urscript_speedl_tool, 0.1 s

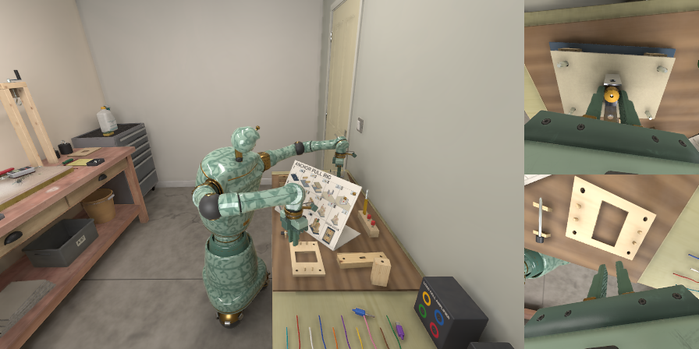R 93 633 758, 0 100 0, 53 0 -85, 17. L 471 679 1452, 0 100 0, -33 0 -94, 26. Base. Camera 765, -2 41 91, 100 5 0

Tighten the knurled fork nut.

speedl(in_tool([0.000, 0.000, 0.000, 0.00, 0.00, 0.00]), a=5) # right
rq_move(216) # right
speedl(in_tool([0.006, -0.001, -0.003, 0.01, 0.00, -0.02]), a=5) # left
rq_move(255) # left
set_base([0.000, 0.000, 0.00])
